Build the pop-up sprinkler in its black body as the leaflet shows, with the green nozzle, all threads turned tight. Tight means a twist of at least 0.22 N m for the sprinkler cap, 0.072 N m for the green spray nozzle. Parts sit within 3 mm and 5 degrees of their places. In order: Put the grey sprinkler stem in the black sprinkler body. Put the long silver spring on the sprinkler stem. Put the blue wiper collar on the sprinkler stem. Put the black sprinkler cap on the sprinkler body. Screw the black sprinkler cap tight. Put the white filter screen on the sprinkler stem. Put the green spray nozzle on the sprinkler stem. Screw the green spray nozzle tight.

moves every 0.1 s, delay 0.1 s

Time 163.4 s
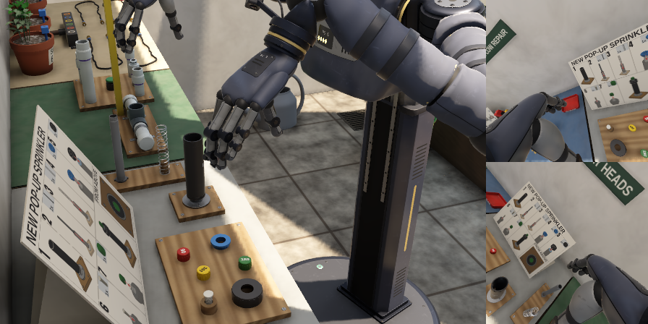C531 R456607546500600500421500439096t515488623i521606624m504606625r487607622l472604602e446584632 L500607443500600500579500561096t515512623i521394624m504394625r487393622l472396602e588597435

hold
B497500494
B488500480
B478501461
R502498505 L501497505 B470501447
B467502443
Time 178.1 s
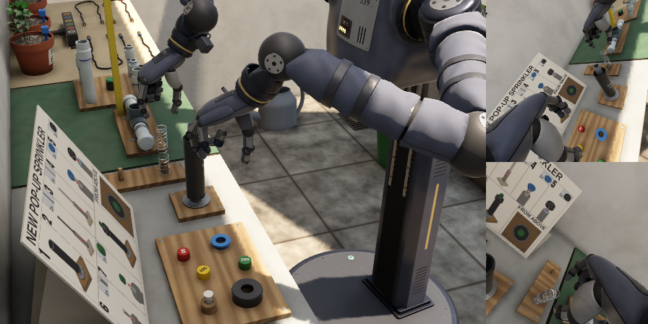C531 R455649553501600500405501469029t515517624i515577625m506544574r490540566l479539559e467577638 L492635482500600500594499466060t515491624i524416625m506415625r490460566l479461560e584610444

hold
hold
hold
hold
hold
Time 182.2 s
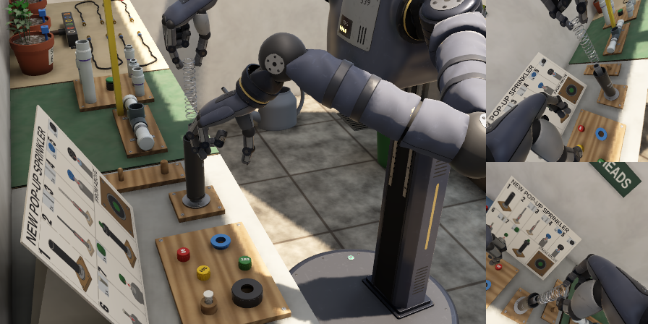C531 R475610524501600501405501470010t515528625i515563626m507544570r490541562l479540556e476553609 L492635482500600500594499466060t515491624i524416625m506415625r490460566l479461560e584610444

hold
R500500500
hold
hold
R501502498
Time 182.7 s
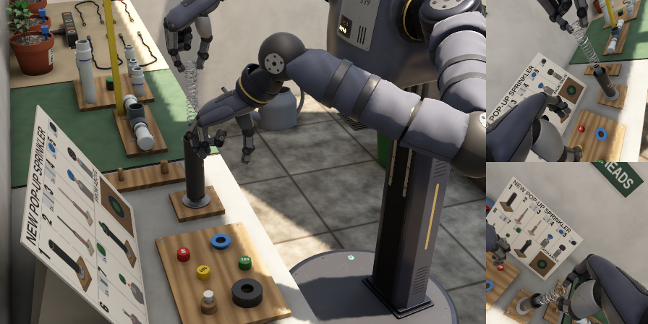C531 R475610524501600500405501470010t515528625i515563626m507544570r490541562l479540556e476553609 L492635482500600500594500466060t515491624i524416625m506415625r490460566l479461560e584610444

R502504497
R502506498
R501507499
R500508500
R500507500
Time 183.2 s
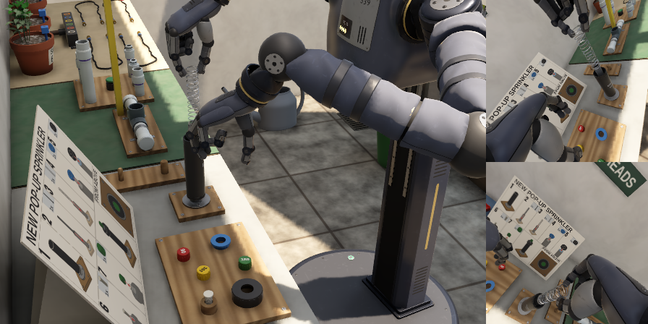C531 R475613523501600500405501470010t515528625i515563626m507544570r490541562l479540556e476555608 L492635482500600500594499466060t515491624i524416625m506415625r490460566l479461560e584610444

R500505501
hold
hold
hold
R500497500t501505499r500500499l500500499
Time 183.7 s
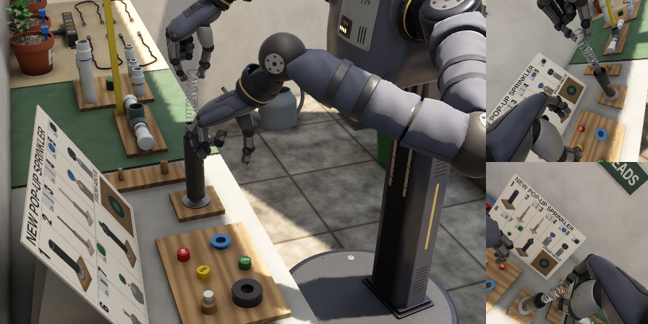C531 R475615523501600500405501469009t515529625i516561626m507544570r490541562l479540556e475555608 L492635482500600500594500466060t515491624i524416625m506415625r490460566l479461560e584610444

R500494500
R500492500
R500493501
hold
hold
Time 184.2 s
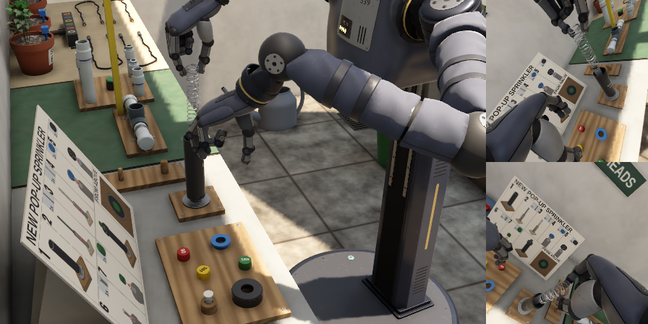C531 R475612523501600500405501470009t515529625i515562626m507544570r490541561l478540556e476554608 L492635482500600500594499466060t515491624i524416625m506415625r490460566l479461560e584610444

hold
hold
hold
R501499500
hold
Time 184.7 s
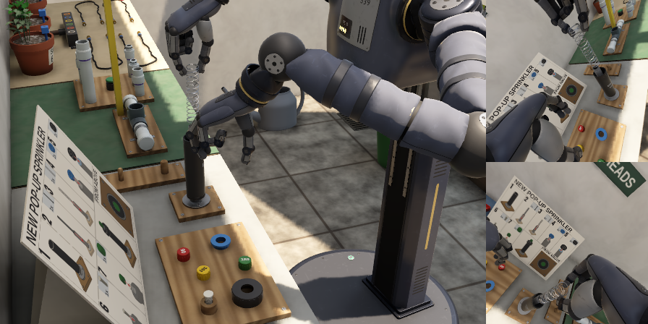C531 R475612523501600500405501469009t515529625i515562626m507544570r490541561l478540556e476554608 L492635482500600500594499466060t515491624i524416625m506415625r490460566l479461560e584610444

hold
hold
hold
hold
hold
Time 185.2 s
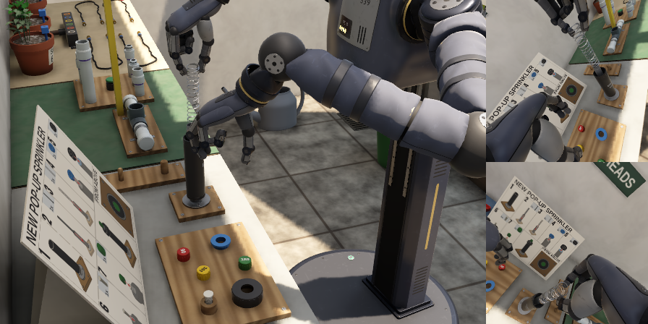C531 R476612523501600500405501470009t515529625i515562626m507544570r490541561l478540556e476554608 L492635482500600500594499466060t515491624i524416625m506415625r490460566l479461560e584610444

hold
hold
hold
hold
hold
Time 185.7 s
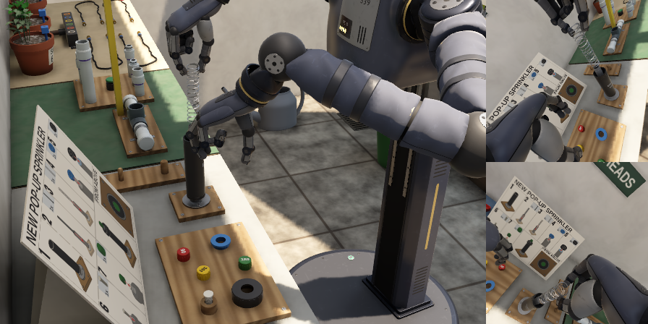C531 R476612523501600500405501469009t515529625i515562626m507544570r490541561l478540556e476554608 L492635482500600500594499466060t515491624i524416625m506415625r490460566l479461560e584610444

hold
hold
hold
hold
hold
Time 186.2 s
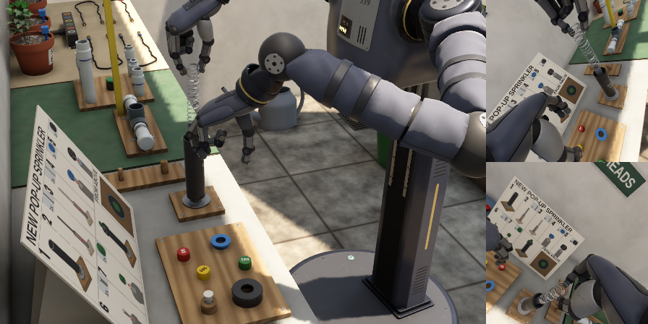C531 R476612523501600500405501469009t515529625i515562626m507544570r490541561l478540556e476554608 L492635482500600500594499466060t515491624i524416625m506415625r490460566l479461560e584610444

hold
hold
R498503501
R497506502
R498508501
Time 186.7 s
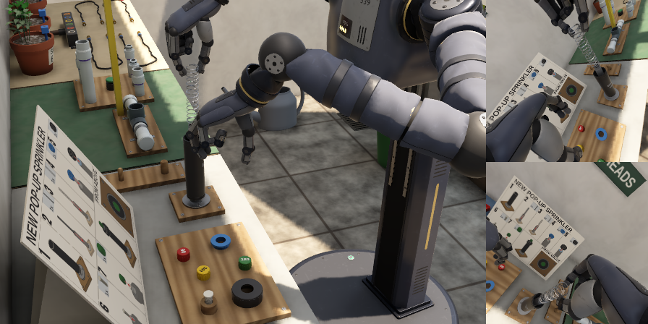C531 R475613523501600500405501470009t515529625i515562626m507544570r490541561l478540556e475555608 L492635482500600500594500466060t515491624i524416625m506415625r490460566l479461560e584610444

R500508500
R501508500
R501507500e500500500
R500505500
hold
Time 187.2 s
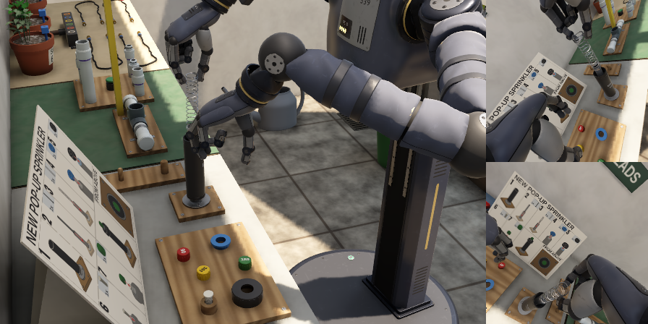C531 R475617523501600500405501469009t515529625i515562626m507544570r490541561l478540556e475556608 L492635482500600500594499466060t515491624i524416625m506415625r490460566l479461560e584610444

hold
hold
hold
hold
hold
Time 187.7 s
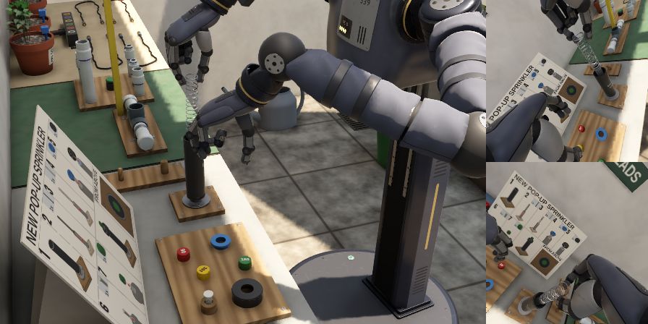C531 R475617523501600500405501470009t515529625i515562626m507544570r490541561l478540556e475556608 L492635482500600500594499466060t515491624i524416625m506415625r490460566l479461560e584610444

hold
hold
hold
hold
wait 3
R500497501
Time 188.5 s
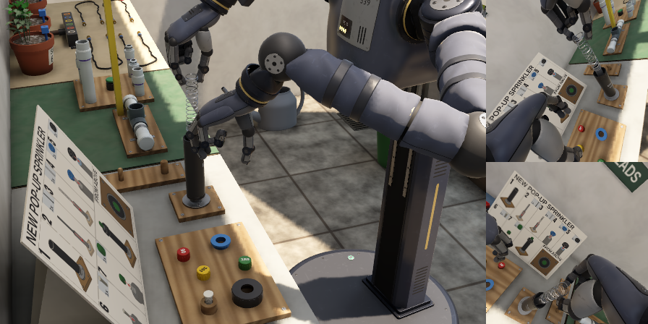C531 R475617523501600500405501470009t515529625i515562626m507544570r490541561l478540556e475556608 L492635482500600500594499466060t515491624i524416625m506415625r490460566l479461560e584610444

R500494501
R501493500
R501494500
R500495500
R500496500
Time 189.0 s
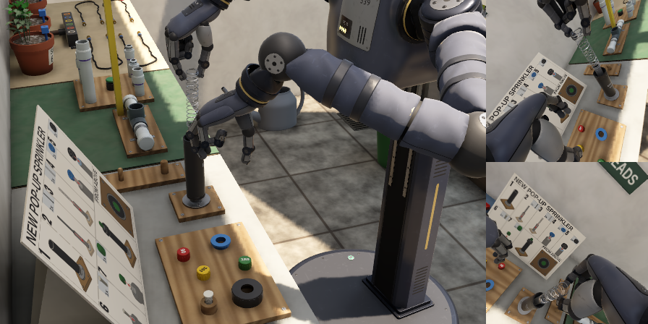C531 R475614523501600500405501470009t515529625i515562626m507544570r490541561l478540556e475555608 L492635482500600500594500466060t515491624i524416625m506415625r490460566l479461560e584610444

R500497500
hold
hold
hold
R503503499
R505507497
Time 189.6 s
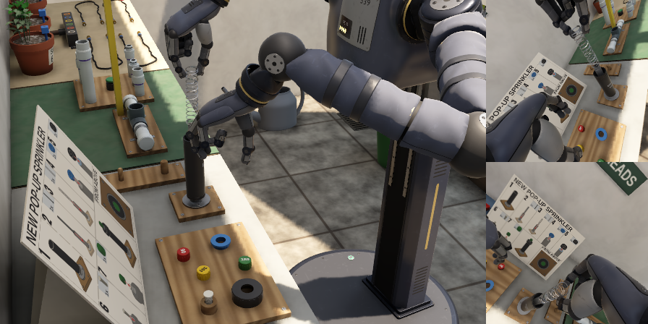C531 R475614523501600500405501470009t515529625i515562626m507544570r490541561l478540556e476555608 L492635482500600500594499466060t515491624i524416625m506415625r490460566l479461560e584610444

R504509498
R501508499
R500508500
R500508501
R500505501
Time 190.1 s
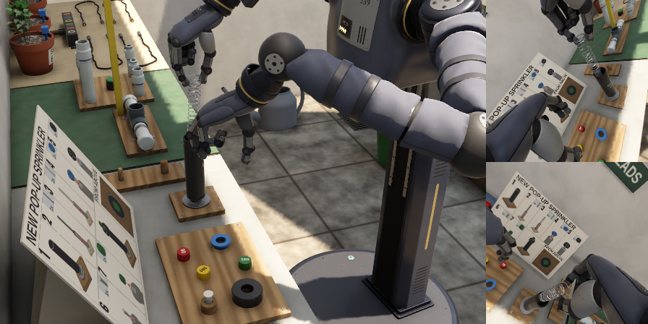C531 R476618522501600500405501469009t515529625i515562626m507544570r490541561l478540556e475557606 L492635482500600500594499466060t515491624i524416625m506415625r490460566l479461560e584610444

hold
hold
hold
hold
hold
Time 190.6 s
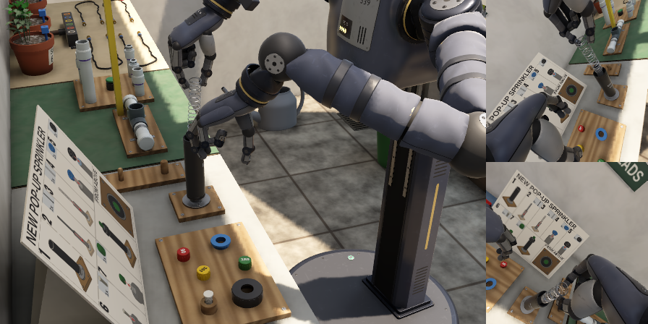C531 R476618522501600500405501469009t515529625i515562626m507544570r490541561l478540556e475557607 L492635482500600500594499466060t515491624i524416625m506415625r490460566l479461560e584610444

R500500500
hold
hold
R499505501
R499512502
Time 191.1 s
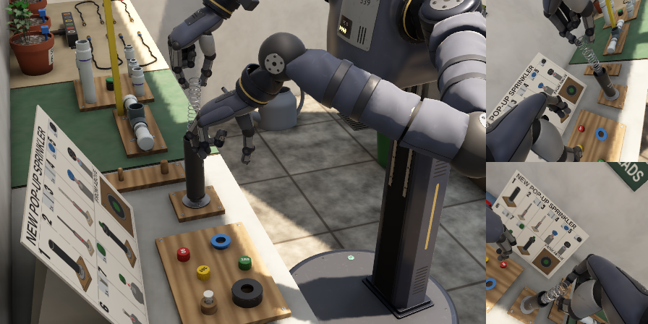C531 R476619522501600500405501469009t515529625i515562626m507544570r490541561l478540556e475557606 L492635482500600500594500466060t515491624i524416625m506415625r490460566l479461560e584610444

R498523503e497508498
R497532503e495512498
R497537503e494517497
R498537502e494519495
R499534501e496517494
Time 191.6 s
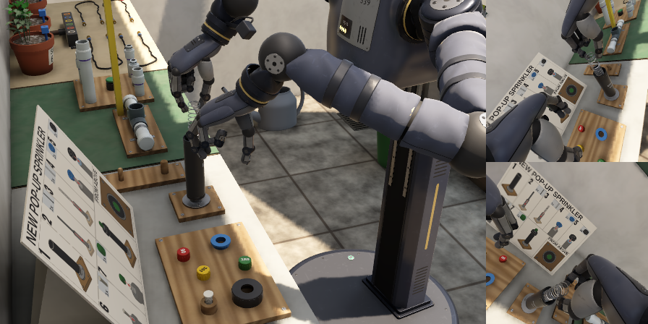C531 R475636524501600500405501470009t515529625i515562626m507544570r490541561l478540556e472565605 L492635482500600500594499466060t515491624i524416625m506415625r490460566l479461560e584610444

R500529500
R501521500
R501513500
R501507500
hold
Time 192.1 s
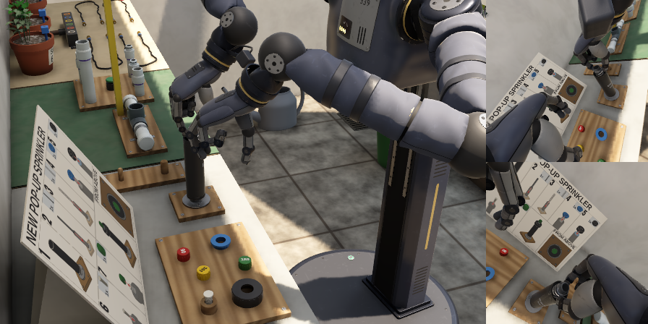C531 R475646524501600500405501470009t515529625i515562626m507544570r490541561l478540556e471570603 L492635482500600500594499466060t515491624i524416625m506415625r490460566l479461560e584610444

hold
hold
R500499500t500502500i500497499 L500504501501499500500
R500497500t501500500i500499500 L499510501501498500500
R500493500t500498500i500501500 L499521502500495500500
R500486501500499501500t500497500i500503500 L498530503499493500500
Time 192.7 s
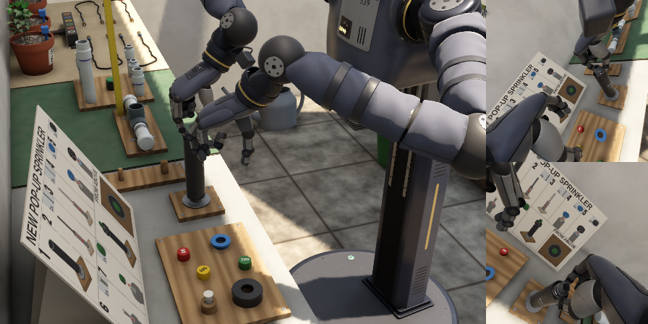C531 R475645524501600500405501470010t515529625i515563626m507544570r490541561l478540556e471570603 L491638482500600500595500468060t515491624i524416625m506415625r490460566l479461560e585612444

R496476507500497501500t500496500i500504500 L497539505500492500500
R491469515500495500500t500493500i500509500m500500501r500500501l500500501 L496544506500491501500
R484472527500490499500t500486499i500515499m500500502r500500502l500500502e496485545 L496547507500490500500
R478478538500486500500t500484500i500517499m500499503r500499503e496490559 L496546507500490500500
R474483543500484500500t500490500m500500503r500500502e498497568 L497541506499492500500
